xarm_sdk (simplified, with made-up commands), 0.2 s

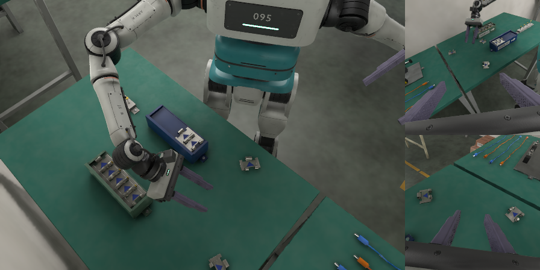R 575 -66 940, 2 74 -67, 100 -4 -1, 56. L 298 343 1153, 46 -65 -61, -84 -53 -6, 128. Base. Camera 873 0 1790, -50 -12 -86, -22 98 -1
right.set_servo_cartesian([575.0, -65.7, 940.2, -179.6, -47.9, 87.7])
right.set_gripper_position(372)
left.set_servo_cartesian([297.7, 342.9, 1152.5, -174.3, -52.2, -62.2])
left.set_gripper_position(850)
base.move(0.0, 0.0, 0.0)

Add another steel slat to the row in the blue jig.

right.set_servo_cartesian([623.4, -36.7, 932.1, -180.3, -48.0, 74.2])
left.set_servo_cartesian([297.7, 342.9, 1152.4, -174.3, -52.2, -62.2])
base.move(-0.2, 0.0, 0.0)
